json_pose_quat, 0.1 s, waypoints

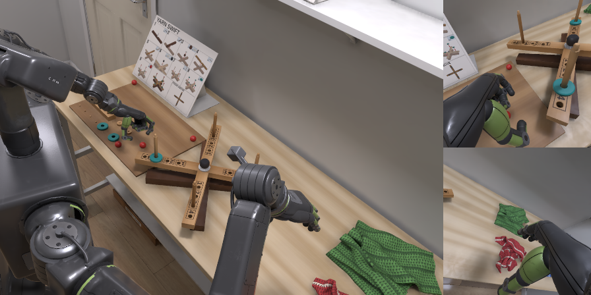R 459 -315 366, 0 0 -100, 100 0 0, 96, tips 15 -12 123, 21 106 124, 4 106 125, -13 107 122, -28 104 102. L 354 351 100, 4 -40 -91, -99 -11 0, 33, tips 15 -14 109, 15 -80 109, 6 -44 74, -10 -40 66, -22 -39 59. Base. Camera 74 -659 1023, 39 63 -67, 89 -45 9
{"right": {"position": [0.459, -0.315, 0.366], "rotation": [0.001, -0.707, -0.707, 0.001], "gripper": 0.096, "thumb": [0.015, -0.012, 0.123], "index": [0.021, 0.106, 0.124], "middle": [0.004, 0.106, 0.125], "ring": [-0.013, 0.107, 0.122], "little": [-0.028, 0.104, 0.102]}, "left": {"position": [0.354, 0.351, 0.100], "rotation": [0.139, 0.730, -0.652, 0.154], "gripper": 0.033, "thumb": [0.015, -0.014, 0.109], "index": [0.015, -0.080, 0.109], "middle": [0.006, -0.044, 0.074], "ring": [-0.010, -0.040, 0.066], "little": [-0.022, -0.039, 0.059]}, "base": [0.000, 0.000, 0.000]}

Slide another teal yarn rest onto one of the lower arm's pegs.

{"right": {"rotation": [0.001, -0.707, -0.707, 0.000]}, "left": {"position": [0.320, 0.415, 0.075], "rotation": [0.105, 0.840, -0.502, 0.173], "thumb": [0.015, -0.013, 0.108], "ring": [-0.010, -0.040, 0.065], "little": [-0.021, -0.039, 0.060]}}
